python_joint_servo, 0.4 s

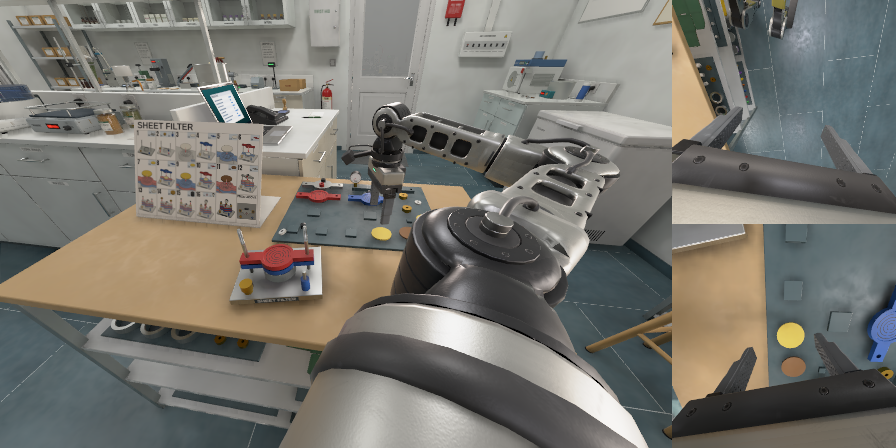R joints 94 117 -85 109 -88 99 -45, 210 -556 906, 0 1 -100, 59 -81 -1, 81. L joints 136 40 -98 82 123 -115 47, 406 224 1171, 0 0 -100, 0 100 0, 110. Torso joints 323. Base. Head -62 36. Camera 81 -77 1212, 38 -71 -59, -88 -47 0
right.servo_j([1.640, 2.045, -1.481, 1.896, -1.542, 1.726, -0.782])
right.gripper.move(0.081)
left.servo_j([2.370, 0.702, -1.719, 1.433, 2.151, -2.011, 0.820])
left.gripper.move(0.110)
torso.move(0.323)
base.move(0.000, 0.000, 0.000)
head.move(-1.082, 0.629)

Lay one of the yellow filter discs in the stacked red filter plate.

right.servo_j([1.625, 2.087, -1.628, 1.862, -1.596, 1.564, -0.865])
left.servo_j([2.370, 0.702, -1.719, 1.434, 2.150, -2.011, 0.820])
